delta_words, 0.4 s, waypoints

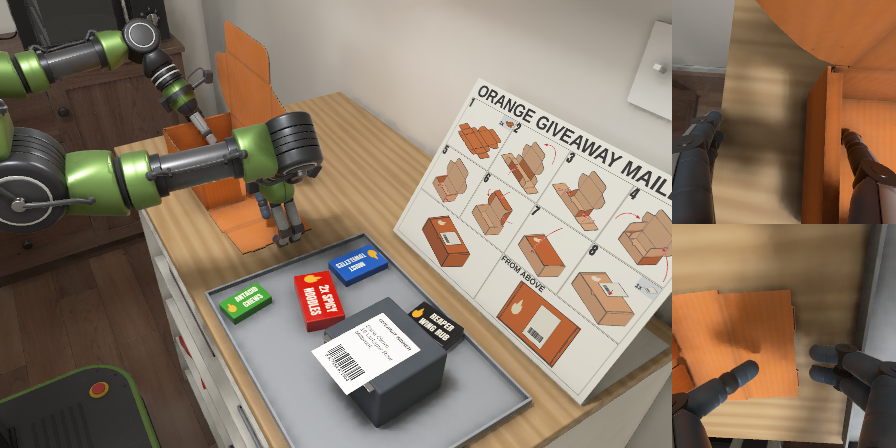R -106 603 753, -4 100 7, 52 9 -85, 48, tips 0 -33 129, 12 32 130, -12 32 131. L -291 602 1101, 31 91 26, 51 7 -86, 126, tips 0 75 145, 12 -74 147, -12 -74 146. Base. Camera 624, 0 62 79, 100 -1 0

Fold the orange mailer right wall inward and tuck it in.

R left 1 down 9 away 5 tipaway 0 open 1t500500500i500500500m500500500 L left 4 down 13 away 5 tipaway 3 ccw 1 tipleft 3 close 9t500475506i500500500m500500500
